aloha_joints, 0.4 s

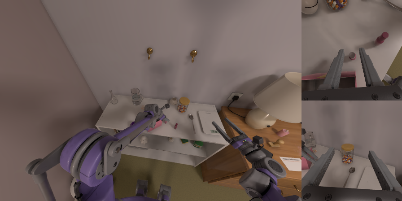R joints 46 4 134 94 74 88, 410 -322 246, 89 46 -7, 46 -89 -5, 80. L joints -12 17 123 23 55 133, 501 -29 69, 37 -44 -82, -77 -64 0, 35. Torso joints 266. Camera 38 14 743, 68 12 -72, 18 -98 0
[-0.218, 0.291, 2.141, 0.407, 0.960, 2.313, 0.43, 0.811, 0.067, 2.334, 1.640, 1.291, 1.528, 1.00, 0.266]

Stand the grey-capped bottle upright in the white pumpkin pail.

[-0.217, 0.291, 2.140, 0.408, 0.960, 2.312, 0.12, 0.811, 0.067, 2.334, 1.640, 1.291, 1.528, 1.00, 0.266]
